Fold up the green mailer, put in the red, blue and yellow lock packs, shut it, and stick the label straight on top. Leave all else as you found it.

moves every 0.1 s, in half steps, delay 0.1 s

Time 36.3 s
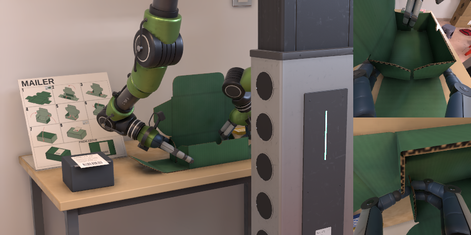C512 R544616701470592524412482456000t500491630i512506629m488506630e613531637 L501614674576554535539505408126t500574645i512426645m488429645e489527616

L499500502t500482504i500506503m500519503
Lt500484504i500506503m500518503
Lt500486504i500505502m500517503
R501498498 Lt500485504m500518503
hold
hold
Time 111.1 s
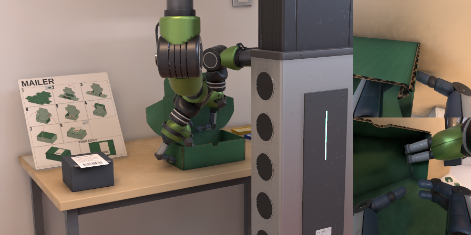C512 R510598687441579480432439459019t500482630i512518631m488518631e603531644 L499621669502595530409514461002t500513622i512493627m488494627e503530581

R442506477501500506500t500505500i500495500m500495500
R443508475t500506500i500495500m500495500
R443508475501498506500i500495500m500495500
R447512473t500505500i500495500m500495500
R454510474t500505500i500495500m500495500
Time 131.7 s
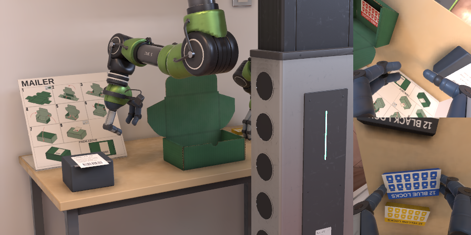C512 R575619757499600500420500440104t500440645i512561646m488561646e591525674 L463588649513592536443537426040t500529630i512472631m488472630e520528575

R505382484501502498500
R511358458500504500500
R521376419500508500500
R531414381500512500500
R534454355498514499500
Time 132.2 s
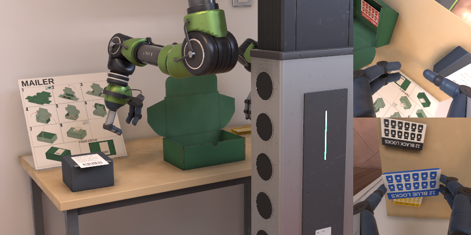C512 R577598750500600501419500442103t500440645i512561646m488560646e596529662 L463588650513592536443537426040t500529630i512472631m488472630e520528575

R530478340497514500500
R514490335497514500500
R494496334497512500500
R460498348498510499500
R421500371498508499500
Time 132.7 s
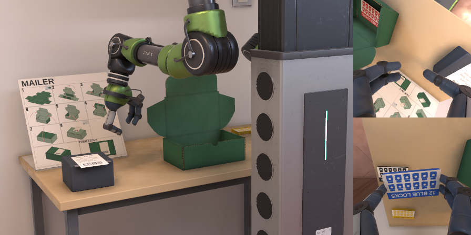C512 R580594719500600501414500450103t500440645i512561646m488560646e607531637 L463588650513592536443537426040t500529630i512472631m488472630e520528575

R386500396499506502500
R364502414499506502500
R352502425
R348502430499500504500
R347500432503496510500
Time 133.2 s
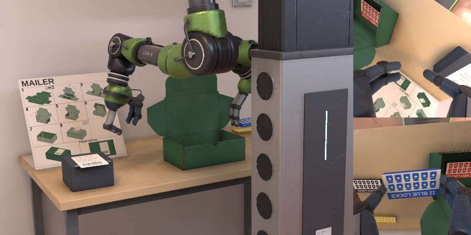C512 R556594699500600501412501453103t500440645i512561646m488560646e611531637 L463588650513592536443537426040t500529630i512472631m488472630e520528575

R348500430503494515500
R354516432
R362544436496502505500
R389574450494508495500
R430592469493510489500
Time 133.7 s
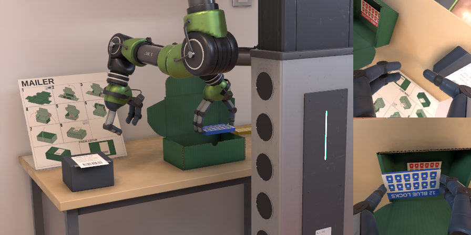C512 R527598686495600503413497452103t500440645i512561646m488560646e597531645 L463588649513592536443537426040t500529630i512472631m488472630e520528575

R467592484495508491500
R491578493
R500556497
R502532497
hold
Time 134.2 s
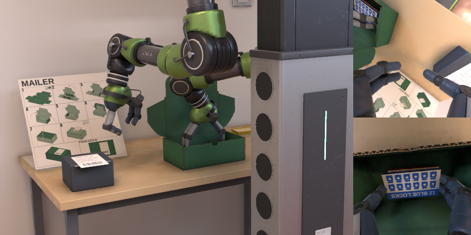C512 R521614683500600500411500455103t500440645i512561646m488560646e582529650 L463588649513592536444537426040t500529630i512472631m488472630e520528575

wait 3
Rt500508501i500493501m500494501
Rt500501500i500500501m500500501
Rt500498500i500502500m500502500
Rt500497500i500503500m500503500
Rt500496500i500503500m500503500
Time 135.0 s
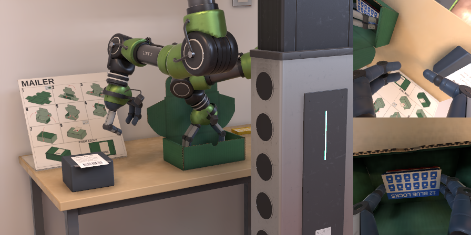C512 R521615683500600500411500455108t500438645i512563646m488563647e582528650 L463588650513592536444537426040t500529630i512472631m488472630e520528575

Rt500492500i500507500m500507500
Rt500490500i500509500m500509500
hold
Rm500503500
hold
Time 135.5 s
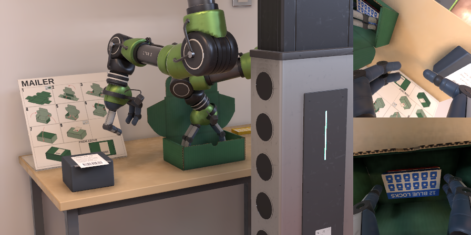C512 R521615683500600500411500455126t500426645i512573646m488573646e582528650 L463588649513592536444537426040t500529630i512472631m488472630e520528575

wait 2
R503470500500500503500
R503420500502496507500
R524380509506494512500
R559370522510490516500
R601394537510492513500
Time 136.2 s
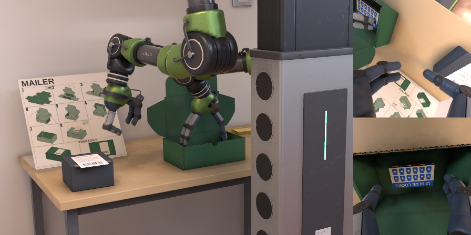C512 R522603684496600502412497453126t500426645i512573646m488573646e587530648 L463588650513592536444537426040t500529630i512472631m488472630e520528575

R631436551507500503500
R649472560505508494500
R655494565503512490500
R658502565505510491500
R660504566507508495500
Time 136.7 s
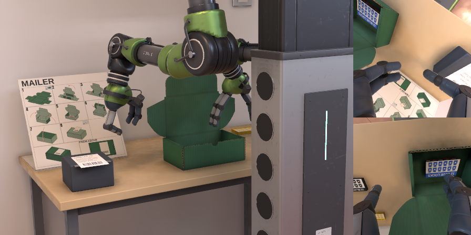C512 R548593696494600506411498455126t500426645i512573646m488573646e607531641 L463588649513592536444537426040t500529630i512472631m488472630e520528575

R657504569508506499500
R652504578509504502500
R629504598
R594504626507504501500
R552502649
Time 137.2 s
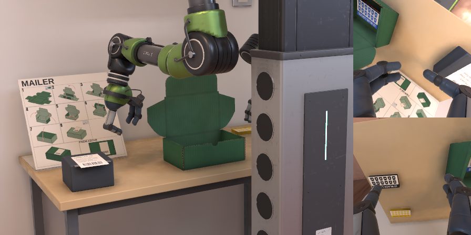C512 R576593712494599509409498458126t500426645i512573646m488573646e614530629 L463588649513592536443537426040t500529630i512472631m488472630e520528575

R514502665504506498500
R488500669
R468500669501506498500
R457498666
R451498663501504498500
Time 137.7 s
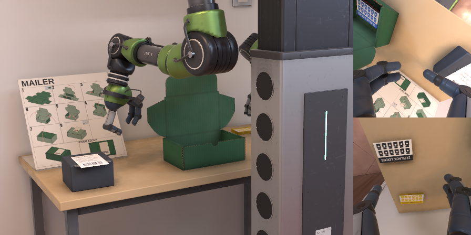C512 R577594744495599510408499461126t500426645i512573646m488573646e601531650 L463588650513592536443537426040t500529630i512472631m488472630e520528575

R448498661503504500500
R448496661503506500500
R456496632
R474494584
R488496537
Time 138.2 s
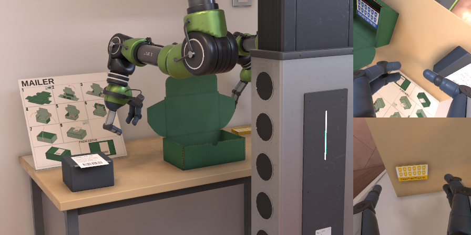C512 R567594776496599511407500464126t500426645i512573646m488573646e587521683 L463588650513592536443537426040t500529630i512472631m488472630e520528575

hold
hold
hold
R500500497
R498510499e498508503 L500510500e496512505
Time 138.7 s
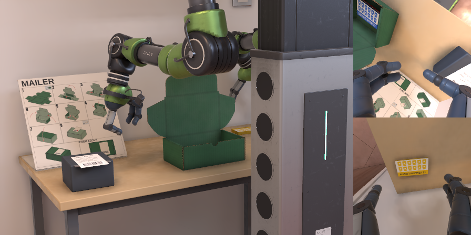C512 R566594778496599512407500464126t500426645i512573646m488573646e585518688 L463588649513592536443537426040t500529630i512472631m488472630e520528575

R501526498e499526502 L500526500e498528503
R501544498e499542504 L501544498e498544503
R501554498e499550504 L501556498e498554503
R501556498e499554504 L501558498e498556503
R501548498e499554502 L501550498e498556503
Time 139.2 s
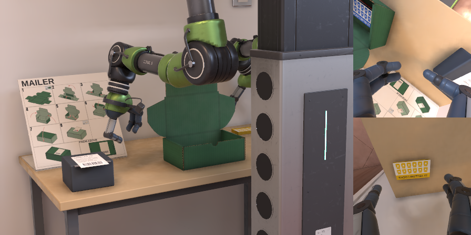C512 R566601778496599512407500464126t500426645i512573646m488573646e585523688 L463595650513592536444537426040t500529630i512472631m488472630e520534575

R501532498e500540500 L500532497e498540503
hold
hold
hold
L501500498
hold
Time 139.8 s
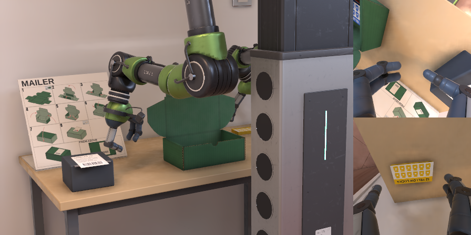C512 R566606778495599512407500464126t500426645i512573646m488573646e585530688 L463601649513592536444537426040t500529630i512472631m488472630e520541575

hold
R497528495
R495556491
R495574491
R497568495500500500500
R500546497
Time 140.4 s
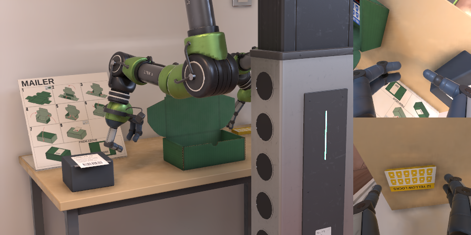C512 R566615778496599512407500464126t500426645i512573646m488573646e584529690 L463601650513592536443537426040t500529630i512472631m488472630e520541575

hold
hold
Rt500500501i500498501
hold
hold
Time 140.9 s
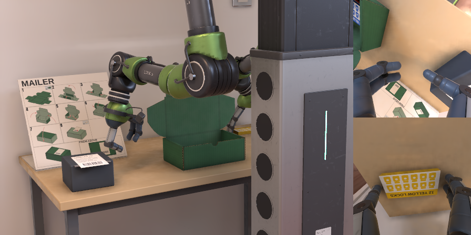C512 R565619778495599511407499464126t500426645i512574646m488573646e583527693 L463601649513592536443537426040t500529630i512472631m488472630e520541575

Rt500505500i500493501m500494500
hold
Rm500495500
Rt500505500i500492501m500495500
Rt500506500m500495500
Rt500506500i500491501m500495500
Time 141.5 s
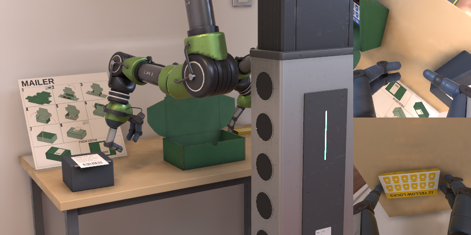C512 R565619778495599511407499464120t500431645i512572645m488565647e582527693 L463601649513592536444537426040t500529630i512472631m488472630e520541575

Rt500506501i500491502m500495500
Rt500507501i500491502m500495500
Rt500507501i500490502m500495500
Rt500501501m500501500
hold
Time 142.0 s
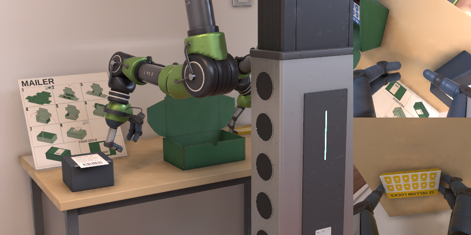C512 R565619778495599511407500464111t500436645i512568645m488560646e582527693 L463601649513592536444537426040t500529630i512472631m488472630e520541575

Ri500491501
Ri500491501m500499500
Ri500491502
Rt500499500i500490502
hold
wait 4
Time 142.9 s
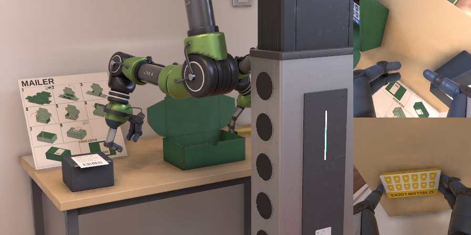C512 R565619777495599511407499464111t500434646i512563645m488561646e582527693 L463601649513592536444537426040t500529630i512472631m488472630e520541575

Ri500495502m500498501
Rt500506501i500491502m500494501
Rt500511502i500487503m500490502
Rt500515502i500484502m500488501
Ri500484502
Rt500513502i500485502m500487501
Rt500513502i500486502m500485501
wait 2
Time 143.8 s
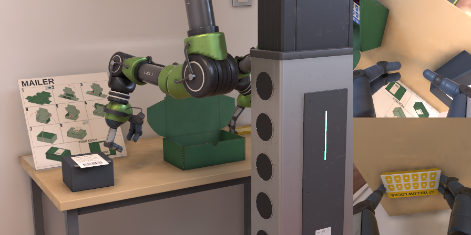C512 R565618778495599511407499464104t500438646i512560646m488559647e582527693 L463601649513592536444537426040t500529630i512472631m488472630e520541575

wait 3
R504478498
R504432498
R506386487
R513360462
R524376425500498500500
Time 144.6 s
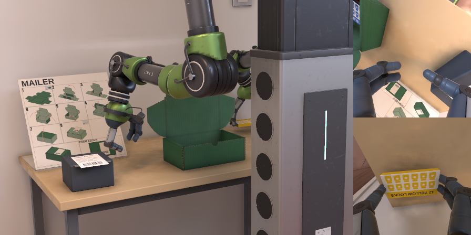C512 R566608777496599512407500464104t500438646i512559646m488559647e584530689 L463601650513592536443537426040t500529630i512472631m488472630e520541575

R536414391500496500500
R545454364
R550478351498496499500
R551490346498496499500
R551492343498496499500
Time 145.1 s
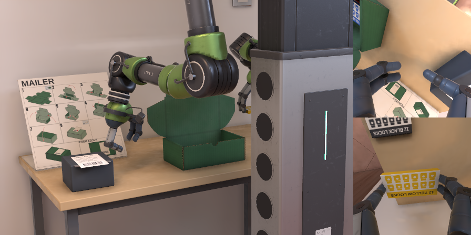C512 R573594755495599512408500462104t500438646i512559646m488558647e594541665 L463601649513592536444537426040t500529630i512472631m488472630e520541575

R545494341497494500500
R535496338
R515496340499496502500
R491498342500496500500
R458498357500496500500
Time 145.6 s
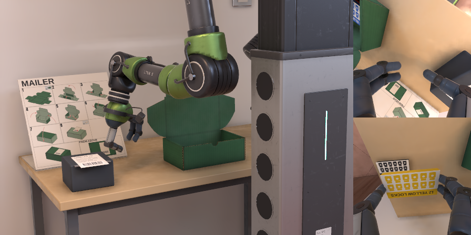C512 R580593723495599511409500459104t500438646i512559646m488558647e607544637 L463601649513592536443537426040t500529630i512472631m488472630e520541575

R420500379
R387500405499496502500
R366502421500494503500
R356502431502490507500i500489501
R353502434504488511500
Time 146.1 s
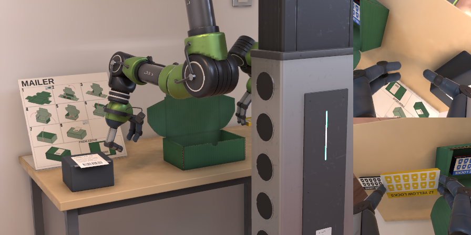C512 R562593701495599513410501456104t500438646i512559646m488558647e617542632 L463601649513592536443537426040t500529630i512472631m488472630e520541575

R353502434506486515500
R353500434505484519500
R356512434503486518500
R358530438499492514500
R382554449496500505500
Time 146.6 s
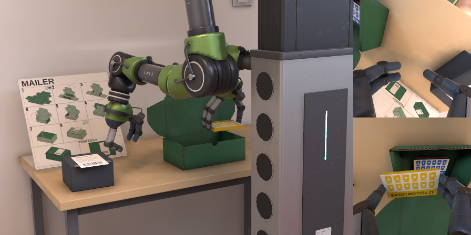C512 R533595689484597516415495448104t500438646i512559646m488558647e609544641 L463601649513592536443537426040t500529630i512472631m488472630e520541575

R419574466492508494500
R458580482491512485500
R483572492489514481500
R495552496492512484500
R500530500
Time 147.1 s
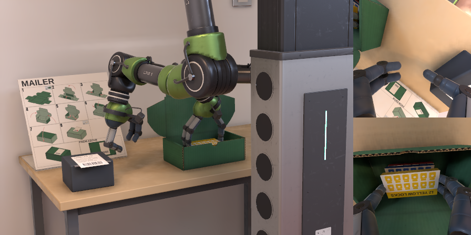C512 R520609683491599512412498453104t500438646i512559646m488558647e594543646 L463601649513592536444537426040t500529630i512472631m488472630e520541575

hold
hold
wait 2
Rt500507501i500495501m500493501
Rt500499500i500500501m500500501
Rt500499500i500502500m500502500
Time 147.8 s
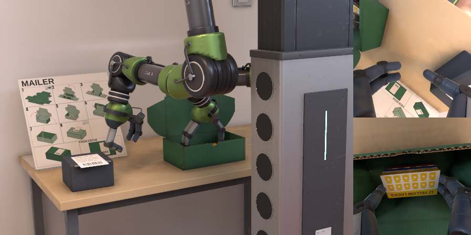C512 R520611683495599511411500455104t500437646i512559646m488559647e590543647 L463601649513592536444537426040t500529630i512472631m488472630e520541575

Rt500498500i500503500m500503500
Rt500497501i500503500m500503500
Rt500492500i500510500m500510500
Rt500491500i500511500m500511500
Rt500494500i500508500m500508500
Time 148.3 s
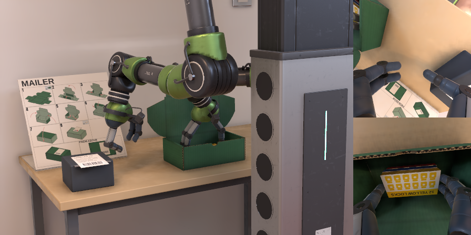C512 R520611683495599511411500455115t500432646i512565646m488564647e590543647 L463601649513592536444537426040t500529630i512472631m488472630e520541575

Rt500498500
hold
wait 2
R504472498504494508500
R506422499508484522500
R529388508509484533500
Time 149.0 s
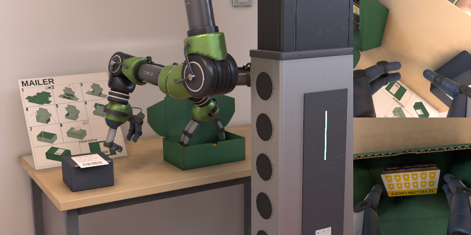C512 R520609683493599512411499454126t500427646i512573646m488573647e590543646 L463601650513592536444537426040t500529630i512472631m488472630e520541575

R570382525508496535500
R610406542502514527500
R636440557493532518500
R649466563487542513500
R652482565484546510500
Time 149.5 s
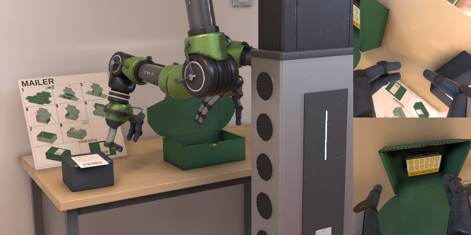C512 R536591690475596514411482458126t500427646i512573646m488573647e611544640 L463601649513592536444537426040t500529630i512472631m488472630e520541575

R655486565483544512500
R655488565482544513500
R657490564485542516500
R658490565487540520500
R632492552492530517500
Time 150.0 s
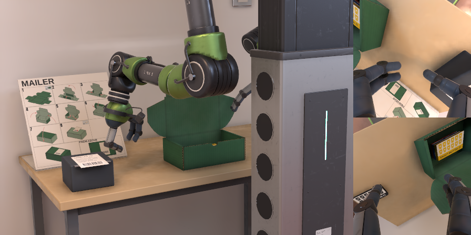C512 R566588704469594510405470489126t500427646i512573646m488573647e616542627 L463601649513592536444537426040t500529630i512472631m488472630e520541575

R586494533496520512500
R542498515
hold
hold
R503500500501500498500
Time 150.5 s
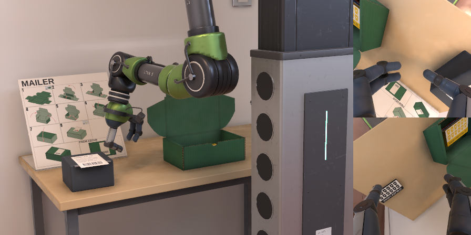C512 R580587709463592511407463500126t500427646i512573646m488573647e611541622 L463601649513592536443537426040t500529630i512472631m488472630e520541575

L501500498
hold
R500500500e501488498 Le499488502
R500502500e501476498 Le497478500
Re501464496 Le498466503
Re501458496 L501502498e496460505
